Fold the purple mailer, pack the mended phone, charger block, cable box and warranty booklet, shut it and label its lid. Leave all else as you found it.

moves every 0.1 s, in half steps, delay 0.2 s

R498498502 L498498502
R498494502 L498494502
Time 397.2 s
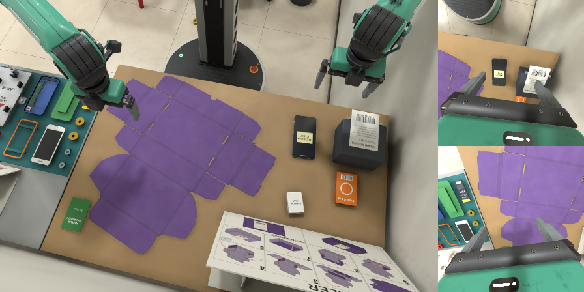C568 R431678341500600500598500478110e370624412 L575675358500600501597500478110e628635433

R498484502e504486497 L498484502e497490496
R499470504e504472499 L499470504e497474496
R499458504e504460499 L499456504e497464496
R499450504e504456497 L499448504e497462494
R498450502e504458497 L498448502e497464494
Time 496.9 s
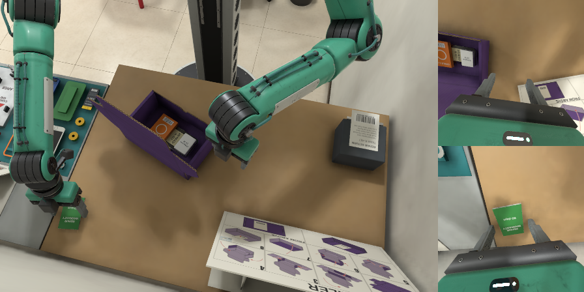C568 R396717284499596471600499495075e392634389 L506684315500600500583500444069e575644375

hold
R500500502500500500497
hold
R500500502498500500497
hold
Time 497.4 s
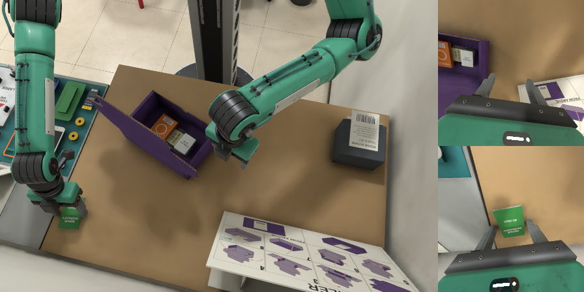C568 R396718284499596471600500495069e393633388 L506684315500600500583500444069e575644375

R500500502500500498497
hold
R501500504500500500497
hold
R501500504500500500497
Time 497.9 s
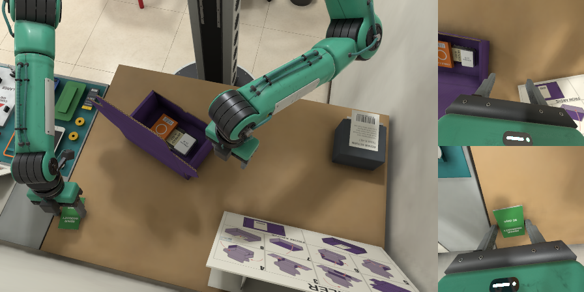C568 R396718284499596471600500495063e393633388 L506684315500600500583500444069e575644375

hold
R500500502500500498497
hold
R500500502500500500497
hold
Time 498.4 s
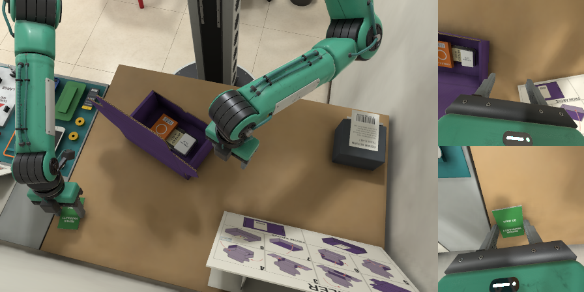C568 R396718284499596471600500495056e393634388 L506684315500600500583500444069e575644375

hold
hold
R501456504
R501412504e455502521
R498390512e445500525
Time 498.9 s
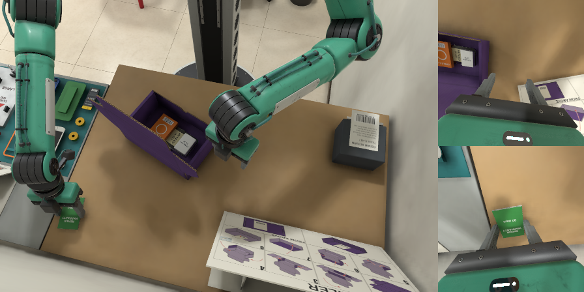C568 R396717284499596472600500495055e393633388 L506684315500600500583500444069e575644375

R498396529
R499420557500504498500
R501446583500508498500
R500474603500510500500
R498490608500510500500
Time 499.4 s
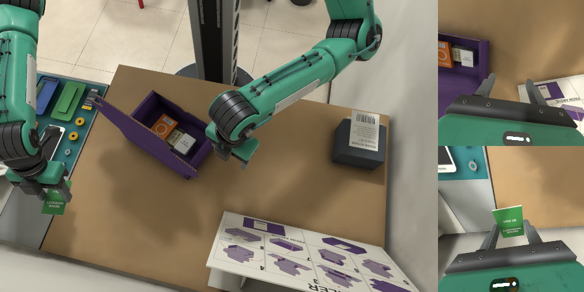C568 R396693292498596471600500493055e379636397 L506684315500600500583500444069e575644375

R499500611502510500500
R499502611502510500500
R499502611502510500500
R499500611500510500500
R499500611500510500500e469508588
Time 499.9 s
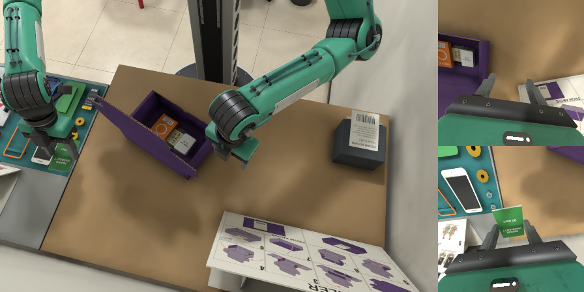C568 R396691320496596471599500484055e369645421 L506684315500600500583500444069e575644375

R499500611502510500500
R498502608502510500500
R500502607500510500500
R501502609500510500500
R500500607500510500500
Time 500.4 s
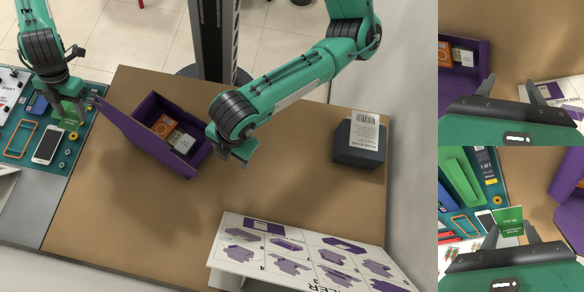C568 R396692349493596472597500475055e362648446 L505684315500600500583500444069e575644375

R505500609502510500500
R516500601502512500500
R545500570500514500500
R574500535500516500500
R590500490500514500500e573550462
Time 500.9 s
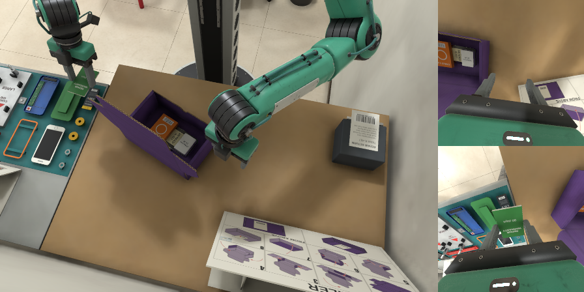C568 R399692376490596473594500465055e358645470 L505684315500600500583500444069e575644375

R591500460502512500500e581552433
R592498443502510500500e587548420
R590496442500510500500e589540420
R587496444500510500500e585532424
R588498444500510500500e585524424
